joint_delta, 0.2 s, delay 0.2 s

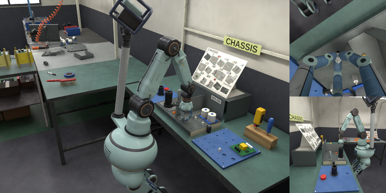R joints -6 13 133 1 24 -25, 326 40 63, 1 2 -100, 86 50 2, 5, tips 0 -10 146, 9 6 146, -10 5 146. Torso joints 251. Base. Camera -565 -1111 961, 40 80 -45, 90 -45 0

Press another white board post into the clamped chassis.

R502506501511493488529t501528481i465479466m533480469 B500500500
